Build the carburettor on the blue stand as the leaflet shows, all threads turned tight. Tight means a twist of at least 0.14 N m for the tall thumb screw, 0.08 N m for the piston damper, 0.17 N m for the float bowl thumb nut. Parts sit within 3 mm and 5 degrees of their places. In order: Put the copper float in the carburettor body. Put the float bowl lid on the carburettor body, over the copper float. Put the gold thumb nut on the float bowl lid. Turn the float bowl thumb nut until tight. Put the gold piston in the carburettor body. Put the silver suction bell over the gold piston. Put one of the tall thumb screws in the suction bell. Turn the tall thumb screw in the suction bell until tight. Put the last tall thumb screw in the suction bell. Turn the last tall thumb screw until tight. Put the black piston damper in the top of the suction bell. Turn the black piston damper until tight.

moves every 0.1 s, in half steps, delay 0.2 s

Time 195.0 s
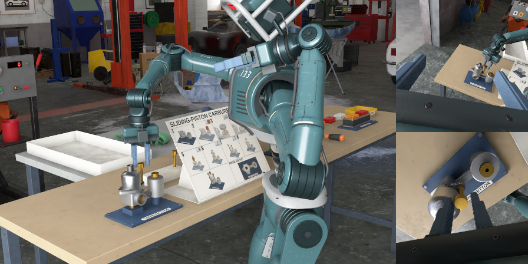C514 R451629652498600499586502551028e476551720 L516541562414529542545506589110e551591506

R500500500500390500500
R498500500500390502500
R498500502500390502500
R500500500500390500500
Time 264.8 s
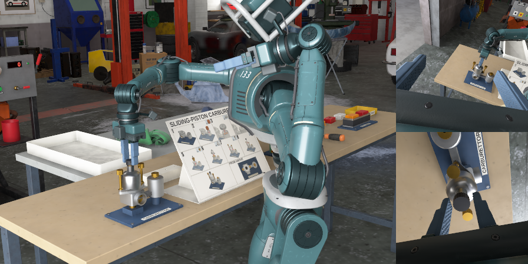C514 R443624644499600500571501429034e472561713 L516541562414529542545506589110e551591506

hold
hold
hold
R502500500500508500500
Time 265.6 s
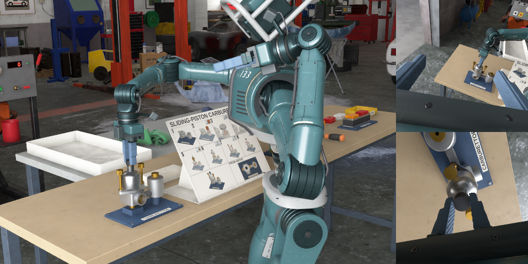C514 R443624644498600500543500410024e472560713 L516541562414529542545506589110e551591506

R502500500498612498500
R502500500498612500500e500490498
R502500500498612500500
R502500500498610500500
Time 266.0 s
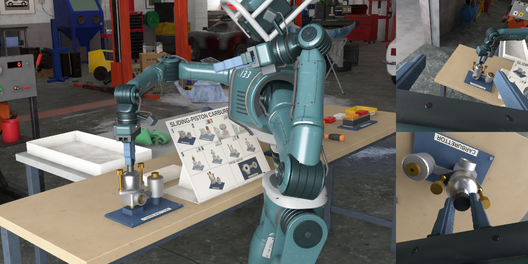C514 R443624644498600500462499408024e472559713 L516541562414529542545506589110e551591506

R502500500498610498500
R502500500498610498500
R502500500500610500500
R502500500500612500500e500492498
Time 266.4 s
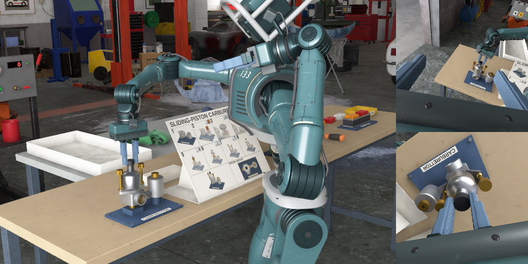C514 R443624644499600499406499466024e472558713 L516541562414529542545506589110e551591506

R502500500500610500500
R502500500500608500500
R502500500500610500500e500490496
R502500500500612500500
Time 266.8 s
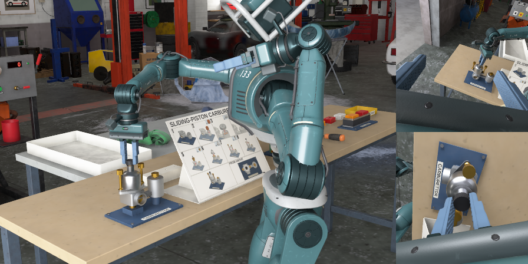C514 R443624644499600500412499547024e473557712 L516541562414529542545506589110e551591506

R502500500498612500500
R502500500498610500500
R502500500500610498500e500488494
R502500500500610498500
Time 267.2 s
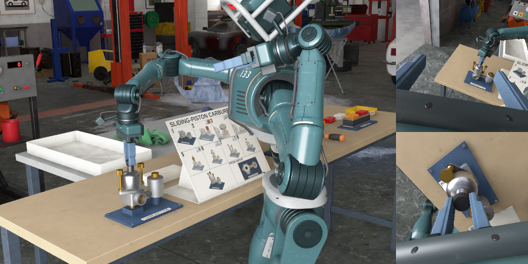C514 R443624644498600499476500597024e473555712 L516541562414529542545506589110e551591506

R502500500498610500500
R502500500498610500500
R502500500498610498500
R502500500500610498500
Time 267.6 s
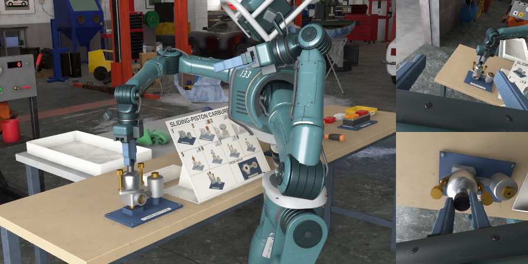C514 R443624644498600500556501583024e473552711 L516541562414529542545506589110e551591506

R502500500500610500500e502484494
R502500500500602500500
R502500500500564498500
hold
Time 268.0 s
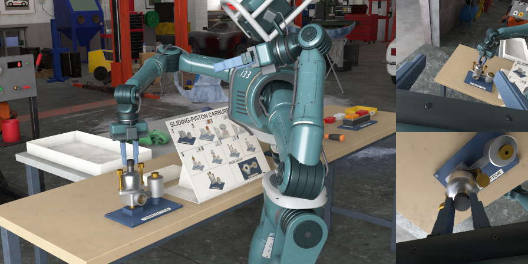C514 R443624644498600500599502516024e473550710 L516541562414529542545506589110e551591506

R502500500500504500500
hold
hold
R502500500500498500510
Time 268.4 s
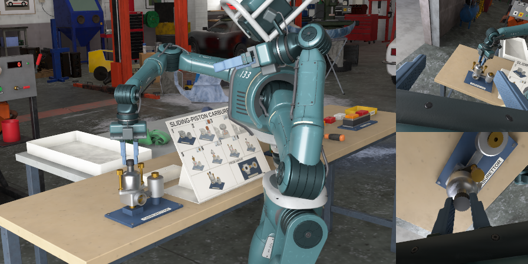C514 R443624644498600500600502506024e473549710 L516541562414529542545506589110e552591506

hold
R500500500
hold
R498500500500492500500
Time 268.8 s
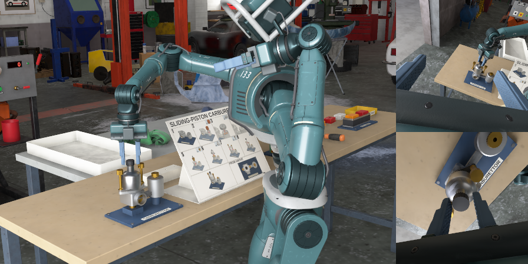C514 R444624644499600500600501507034e473549710 L516541562414529542545506589110e552591506

R498500500500454500500
R500500500500412500500
R500500500500394500500
R500500500500390500500
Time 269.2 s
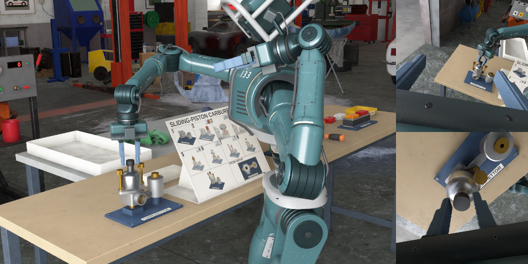C514 R443624644499600500592501540034e473551711 L516541562414529542545506589110e552591506

R500500500500390500500
R500500500500390500500
R500500500500390500500e500504502
R500500500500390502500
